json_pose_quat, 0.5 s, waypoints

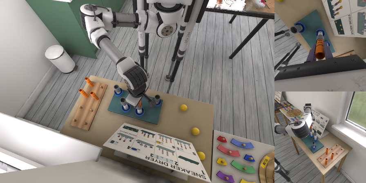R 635 -74 226, 0 0 -100, 94 -34 0, 23. Base. Camera 853 -4 815, -41 -13 -90, -19 98 -6
{"arm": {"position": [0.635, -0.074, 0.226], "rotation": [0.001, 0.819, 0.573, 0.000], "gripper": 0.023}, "base": [0.000, 0.000, 0.000]}

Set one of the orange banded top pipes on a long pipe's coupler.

{"arm": {"gripper": 0.047}}
